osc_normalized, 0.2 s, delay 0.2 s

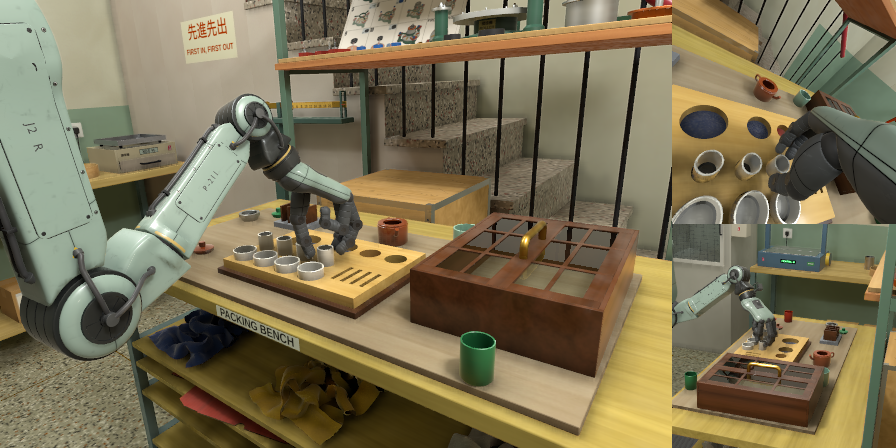R 506 -82 76, 0 0 -100, 77 -63 0, 35, tips 20 28 149, 31 82 151, 8 83 150, -14 51 69. Base. Camera -151 -499 351, 82 49 -29, 50 -87 -5

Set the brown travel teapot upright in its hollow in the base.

[0.139, -0.022, 0.071, -0.001, -0.004, 0.028, -0.14, 0.000, -0.043, -0.001, -0.001, 0.042, -0.001, 0.000, 0.044, 0.000, -0.003, -0.008, 0.021, 0.000, 0.000, 0.000]
